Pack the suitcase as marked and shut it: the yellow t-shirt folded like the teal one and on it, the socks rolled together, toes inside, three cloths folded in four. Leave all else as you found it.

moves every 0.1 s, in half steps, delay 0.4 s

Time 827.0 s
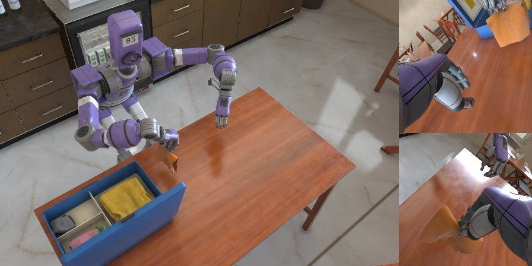C549 R475822504495600496579507561000t515535625i522549625m504549626r487547622e393800496 L534827546499600491513509599022t515472624i521435625m504434625r487434621e531801644

R451468476499500502500
R444476473
R441482470499500502500
R436484467
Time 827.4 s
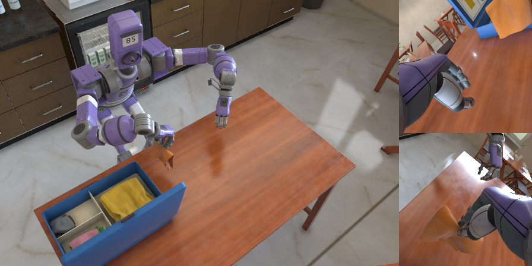C549 R468811501495600496579507560000t515534625i522549625m504549626r487547621e388794496 L534827546499600491513509599022t515472624i521435625m504434625r487434621e531801644

R436488467499500502500
R434492465
R434494465e451498504
R434496465
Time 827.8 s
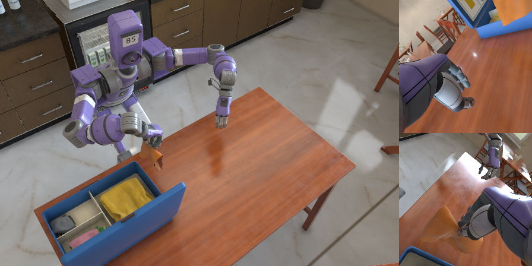C549 R455806495494600495579508560000t515535625i522549625m504549626r487547621e379793495 L534827546499600491513509599022t515472624i521435625m504434625r487434621e531801644

R436498467
R437502468
R437500468
R437500468
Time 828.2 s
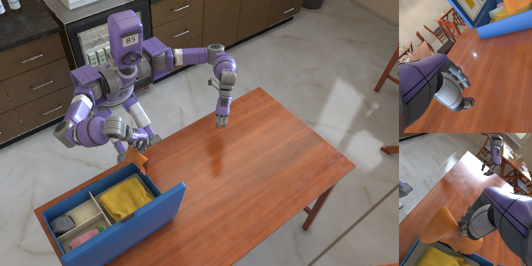C549 R441804487494600495579508560000t515534625i522549625m504549626r487547621e369793496 L534827546499600491513509599022t515472624i521435625m504434625r487434621e531801644

R437500468
R434500465
R437500468e471496508
R436500467e468492509
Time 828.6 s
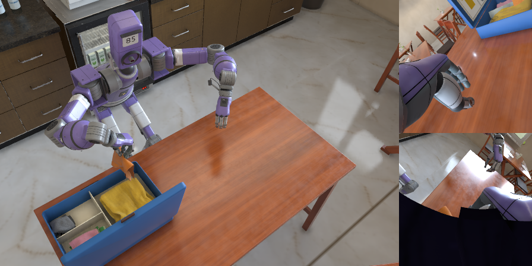C549 R427804480494600495579508560000t515534625i522549625m504549626r487547621e361794497 L534827546499600491513509599022t515472624i521435625m504434625r487434621e531801644

R437500468e472486510 Le500498500
R448500473e478490511
R464500481
R482500491
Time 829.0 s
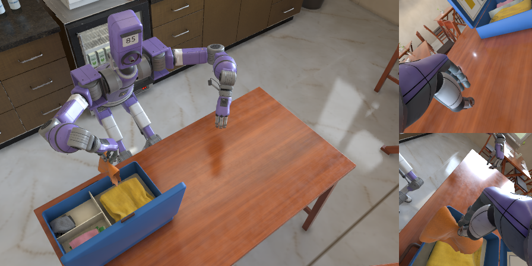C549 R414804473494600495579508560000t515534625i522549625m504549626r487547621e356794498 L534827546499600491513509599022t515472624i521435625m504434625r487434621e531801644

R494498498
hold
hold
hold
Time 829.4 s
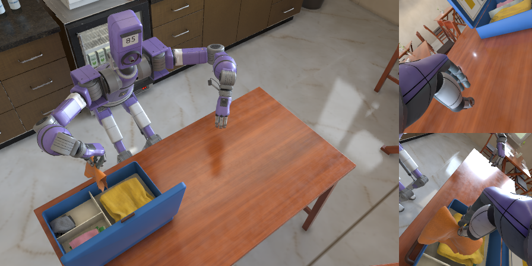C549 R403805467494600495579508560000t515534625i522549625m504549626r487547621e351793500 L534827546499600491513509599022t515472624i521435625m504434625r487434621e531801644

B501499500
B504496500
B509491500
B514485500
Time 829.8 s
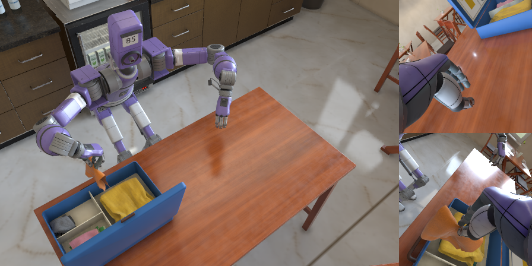C549 R402804467493600495579508560000t515534625i522549625m504549626r487547621e351792500 L534827546499600491513509599022t515472624i521435625m504434625r487434621e531801644

B519480499
B523476499
B526471499
B529468499
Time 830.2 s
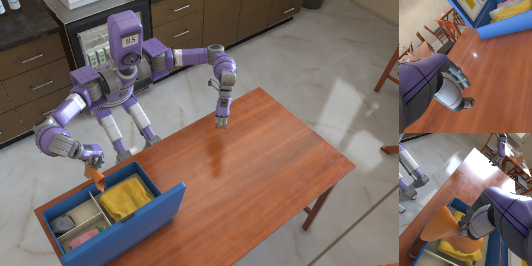C549 R402804465493600494579509560000t515534625i522549625m504549626r487547621e351792498 L534827544499600491513509599022t515472624i521435625m504434625r487434621e531801642

B532466499
B534465499
B534464499
B533464499
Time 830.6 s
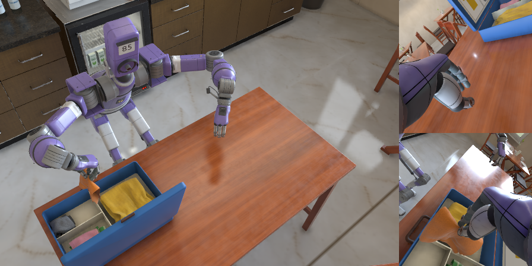C549 R400804451493600495579509560000t515534625i522549625m504549626r487547621e348792484 L532827529499600491513509599022t515472624i521435625m504434625r487434621e529801627

B532466499
B531467499
B528471500
B525473500
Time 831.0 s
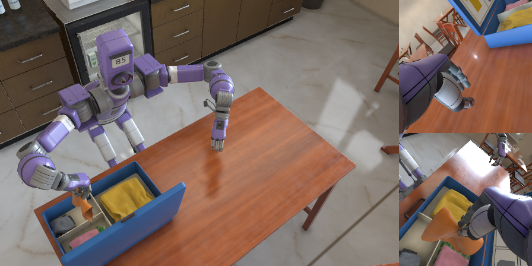C549 R395805427493600495580508560000t515534625i522549625m504549626r487547621e343792458 L527827505499600491514509599022t515472624i521435625m504434625r487434621e525801601

B521477499
B516482499
B512488500
B507493500
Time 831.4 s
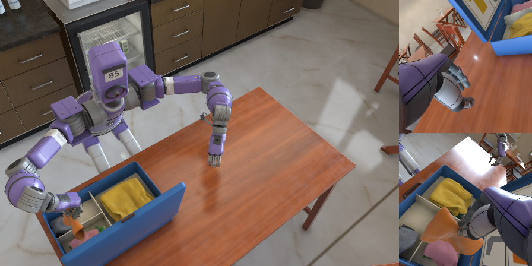C549 R392804408493600495580508560000t515534625i522549625m504549626r487547621e340792440 L524827486499600491514509599022t515472624i521435625m504434625r487434621e522801582

hold
hold
hold
hold
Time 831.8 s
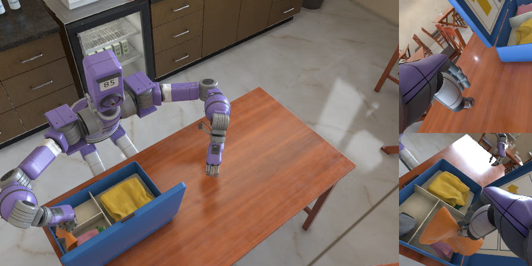C549 R390804398493600495580508560000t515534625i522549625m504549626r487547621e339792432 L522827476499600492514509599022t515472624i521435625m504434625r487434621e520801574

hold
hold
hold
hold
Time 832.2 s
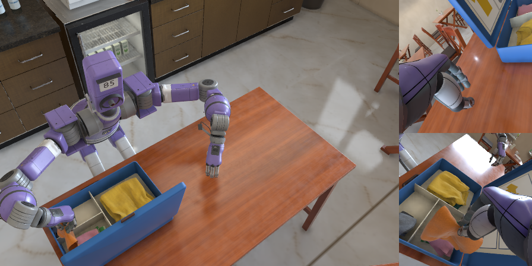C549 R390804398493600495580508560000t515534625i522549625m504549626r487547621e339792432 L522827476499600491514509599022t515472624i521435625m504434625r487434621e520801574

hold
hold
hold
hold
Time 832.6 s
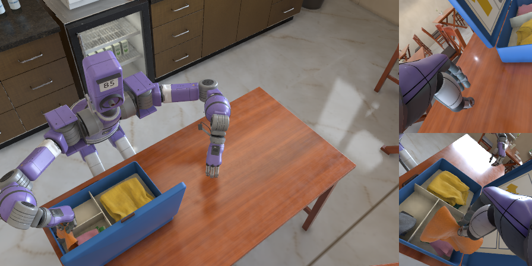C549 R390804398493600495580508560000t515534625i522549625m504549626r487547621e339792432 L522827476499600491514509599022t515472624i521435625m504434625r487434621e520801574

hold
hold
hold
hold
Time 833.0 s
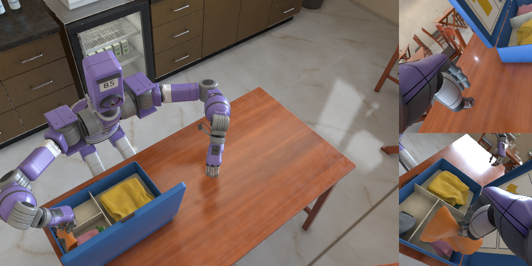C549 R390804398493600495580508560000t515534625i522549625m504549626r487547621e339792432 L522827476499600491514509599022t515472624i521435625m504434625r487434621e520801574

hold
R502508501
R504516500
R506524500
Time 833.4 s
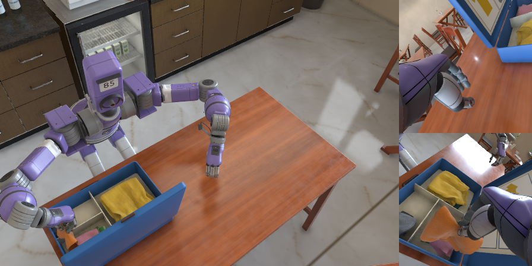C549 R390804398493600495580508560000t515534625i522549625m504549626r487547621e339792432 L522827476499600491514509599022t515472624i521435625m504434625r487434621e520801574

R506528500500498500500
R504528500
R503530499
R499532497
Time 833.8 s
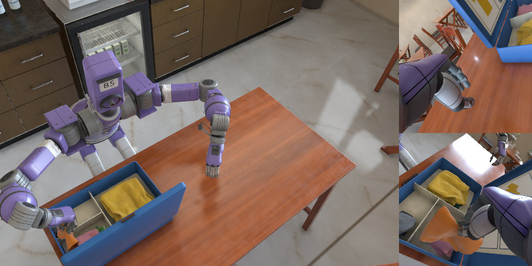C549 R390807398493600495580509560000t515534625i522549625m504549626r487547621e338794432 L522827476499600491514509599022t515472624i521435625m504434625r487434621e520801574

R497532497
R496526494
R490524492
R484518487
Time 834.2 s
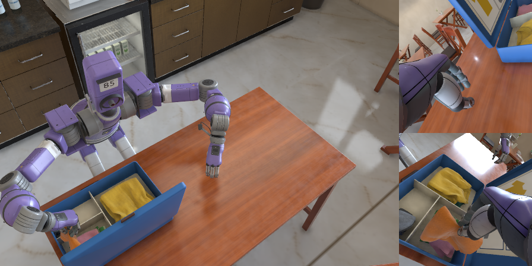C549 R391813398493600495579509560000t515534625i522549625m504549626r487547621e336797432 L522827476499600491514509599022t515472624i521435625m504434625r487434621e520801574

R478514485
R476512484
R477512482
R482508486
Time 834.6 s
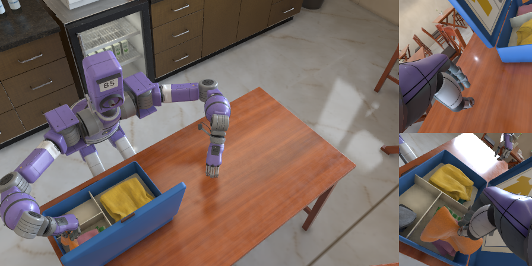C549 R390819396493600495579508560000t515534625i522549625m504549626r487547621e335799433 L522827476499600491514509599022t515472624i521435625m504434625r487434621e520801574

R489506491
R493502495
hold
R500500500
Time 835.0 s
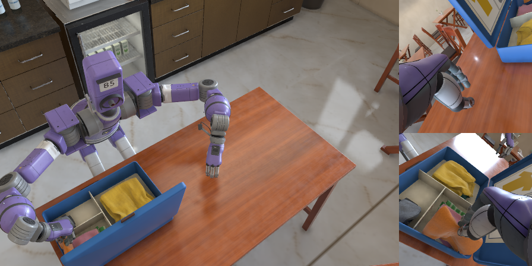C549 R385822393493600495579508560000t515534625i522549625m504549626r487547621e334799433 L522827476499600491514509599022t515472624i521435625m504434625r487434621e520801574

hold
hold
hold
hold
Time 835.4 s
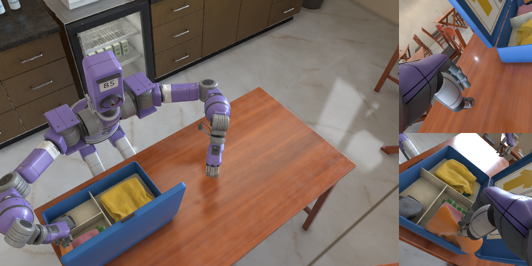C549 R383822392493600495579508560000t515534625i522549625m504549626r487547621e334800433 L522827476499600491514509599022t515472624i521435625m504434625r487434621e520801574

hold
hold
R503506503
R506512507
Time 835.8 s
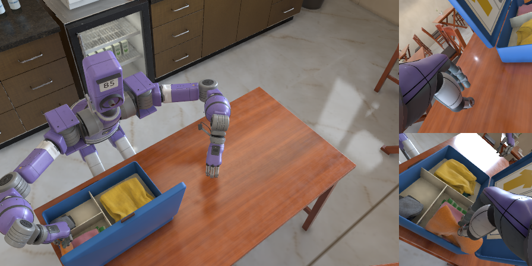C549 R383822392493600495579508560000t515534625i522549625m504549626r487547621e334800433 L522827476499600491514509599022t515472624i521435625m504434625r487434621e520801574

R508518507
R510522508
R511522509
R511522509
R513520510
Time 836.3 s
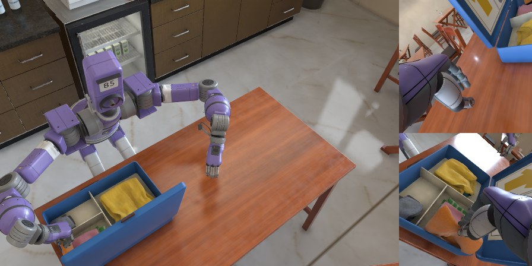C549 R385825393493600495579509560000t515534625i522549625m504549626r487547621e333801433 L522827476499600491514509599022t515472624i521435625m504434625r487434621e520801574

R515520510e495500502
R515520510
R514520512
R514520512
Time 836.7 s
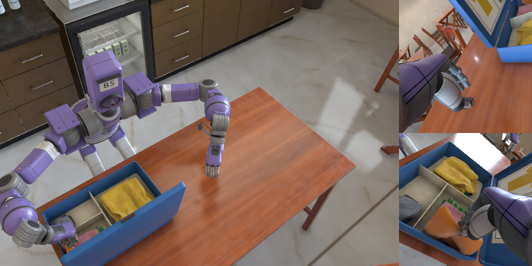C549 R387830395493600495579509560000t515534625i522549625m504549626r487547621e332803434 L522827476499600491514509599022t515472624i521435625m504434625r487434621e520801574

R515518510
R515518510
R516518513
R516518513
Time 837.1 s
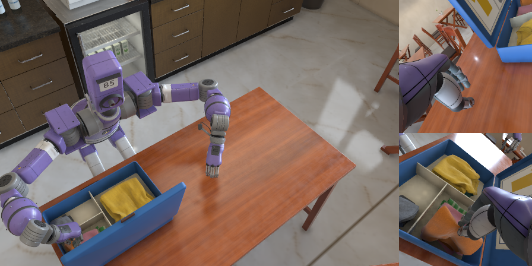C549 R391834398493600495579509560000t515534625i522549625m504549626r487547621e330803435 L522827476499600491514509599022t515472624i521435625m504434625r487434621e520801574

R516516513
R516516513
R514518512499500502500
R515518510
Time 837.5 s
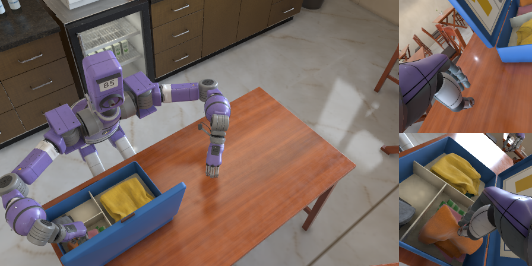C549 R394838400493600495579509560000t515534625i522549625m504549626r487547621e330805435 L522827476499600491514509599022t515472624i521435625m504434625r487434621e520801574

R517518511
R513514510
R509510506499500502500
R503506503
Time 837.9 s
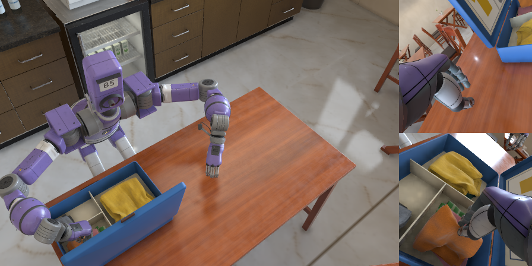C549 R397842403492600494579510560000t515534625i522549625m504549626r487547621e330806435 L522827476499600491514509599022t515472624i521435625m504434625r487434621e520801574

hold
hold
R500498500
hold
